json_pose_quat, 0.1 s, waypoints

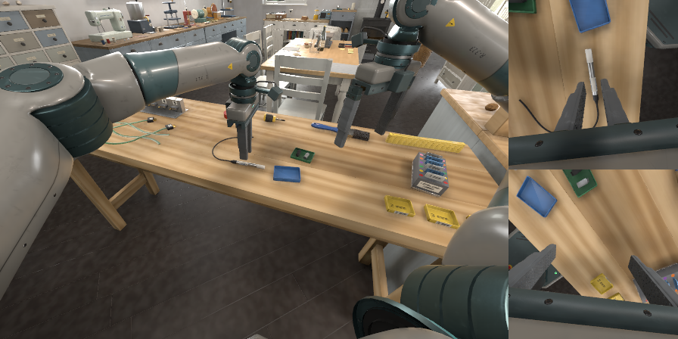R 414 -466 151, 0 0 -100, 0 -100 0, 128. L 590 -219 55, 0 0 -100, -76 65 0, 27. Camera 131 -38 420, 68 -31 -66, -42 -91 0
{"right": {"position": [0.414, -0.466, 0.151], "rotation": [0.001, -1.000, 0.000, 0.001], "gripper": 0.128}, "left": {"position": [0.590, -0.219, 0.055], "rotation": [0.001, -0.419, 0.908, -0.002], "gripper": 0.027}}

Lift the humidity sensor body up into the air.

{"right": {"position": [0.415, -0.466, 0.151], "rotation": [0.000, -1.000, 0.000, 0.000]}, "left": {"position": [0.592, -0.219, 0.016], "rotation": [0.001, -0.418, 0.909, -0.002]}}
